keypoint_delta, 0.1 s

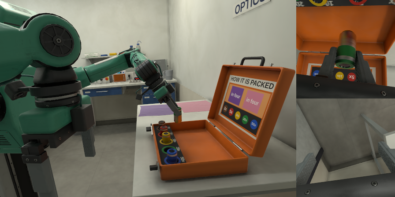R -143 175 249, 0 100 0, 12 0 99, 110. L 105 211 638, 55 83 -11, 19 0 98, 31. Base. Camera 360, -2 23 97, 100 7 0

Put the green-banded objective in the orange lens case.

R500500500500500499500500499 L466503454497500503507500519
